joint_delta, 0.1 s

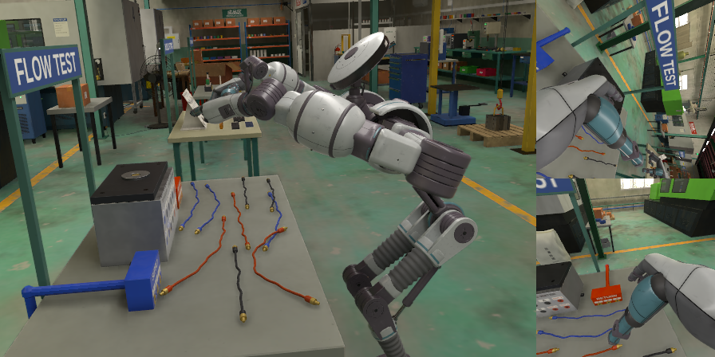R joints 141 88 -77 124 -96 71 -102, 635 -384 352, 25 50 -83, 89 -46 -1, 83, tips 21 -14 152, 22 125 154, 8 55 93. L joints 145 83 -87 116 -49 37 -94, 665 259 484, 8 -100 6, -89 -4 45, 85, tips 21 14 152, 22 -129 153, 9 -55 93. Torso joints 312. Base. Camera 685 1731 667, -11 -95 -28, -99 13 -5

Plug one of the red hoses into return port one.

R500500500500500500500499t500500500i500504498m500500500 L500512514502414589403499t500500500i500500500m500500501
